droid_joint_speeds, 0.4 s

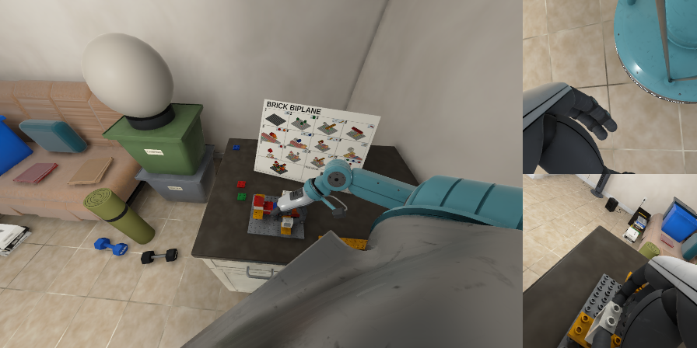R joints -27 53 6 131 72 -60 -23, 258 -256 972, -13 12 -98, 65 76 1, 16, tips 17 25 107, 17 67 108, 6 45 63. L joints -16 5 -3 27 0 -15 3, -75 280 553, -69 6 -72, -73 -3 69, 52, tips 15 -13 124, 21 -80 125, 4 -80 125. Torso joints 440. Base. Head -34 49. Camera 96 -44 1494, 54 -37 -75, -57 -82 0

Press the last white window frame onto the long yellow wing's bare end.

[0.03, -0.02, -0.06, -0.03, -0.03, 0.01, -0.01, 0.99, 0.000, 0.000, 0.000, 0.000, 0.000, 0.000, 0.000, 0.000, 0.000, 0.00, 0.00, 0.00, 0.00, 0.00, 0.00, 0.00, 0.46, 0.000, 0.000, 0.000, 0.000, 0.000, 0.000, 0.000, 0.000, 0.000, 0.000, 0.000, 0.000, 0.000, 0.00, 0.00]
